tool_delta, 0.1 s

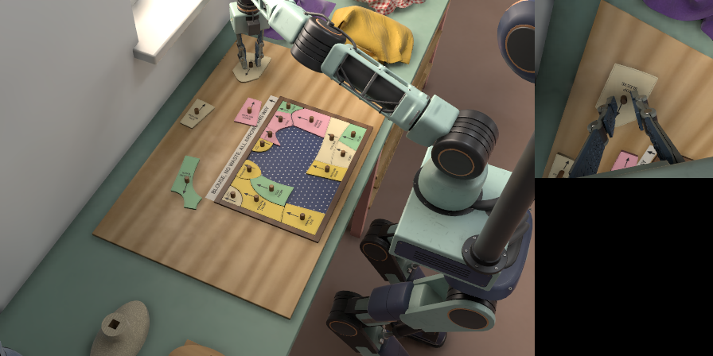R -41 1181 1310, 0 100 0, 97 0 26, 28. Base. Camera 1220, 0 80 60, 100 0 0

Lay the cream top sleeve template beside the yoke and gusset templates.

R500500500500500500472
